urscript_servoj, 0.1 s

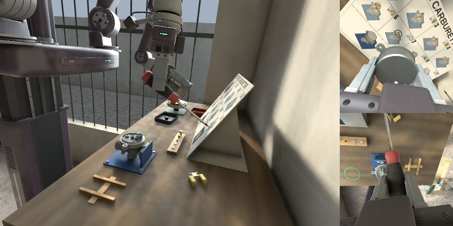R joints -15 23 16 104 -7 39 6, 420 -107 251, -3 -8 -100, 24 -97 7, 33. L joints 17 15 65 115 -16 -76 37, 415 231 191, 87 -3 -49, 30 -75 58, 70. Torso joints 852. Base. Camera 558 -514 325, -24 92 -32, 96 28 9
servoj([-0.2665, 0.4005, 0.2866, 1.8228, -0.1138, 0.6808, 0.1109]) # right
rq_move(166) # right
servoj([0.2898, 0.2657, 1.1382, 2.0079, -0.2876, -1.3217, 0.6467]) # left
rq_move(65) # left
set_torso([0.852])
set_base([0.000, 0.000, 0.0000])

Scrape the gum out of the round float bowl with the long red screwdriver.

servoj([-0.3247, 0.5171, 0.3333, 1.7374, -0.2602, 0.6379, 0.6832]) # right
rq_move(255) # right
servoj([0.2675, 0.1701, 0.9451, 2.1334, -0.0822, -0.8794, 0.4003]) # left
rq_move(92) # left
set_base([0.000, 0.000, 0.0001])
